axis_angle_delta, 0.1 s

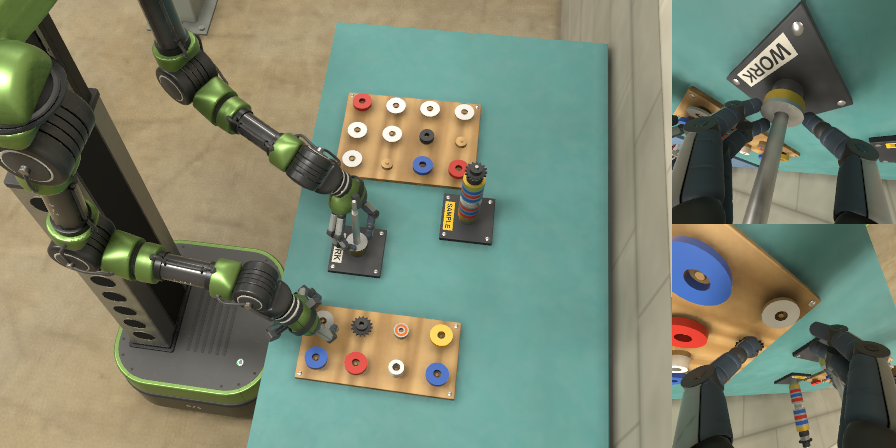R 453 -204 56, 25 41 -88, -70 70 13, 56, tips 0 -37 145, 12 36 146, -12 36 146. L 499 -11 45, 23 -42 -88, 70 70 -15, 38, tips 0 28 145, 12 -32 147, -12 -22 145. Base. Camera 672 -815 1604, -13 47 -87, 99 16 -6

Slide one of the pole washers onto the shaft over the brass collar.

right position: 0.0 0.0 0.0; gripper: 5.7; thumb: 0.0 0.0 0.0; index: 0.0 0.1 0.0; middle: 0.0 0.1 0.0
left position: -1.5 2.5 0.7; rotation: -0.84 -0.48 0.24 0.1; gripper: 5.5; thumb: 0.0 1.1 0.0; index: 0.0 -0.8 0.0; middle: 0.0 -1.4 0.1
base: 0.0 0.0 0.0
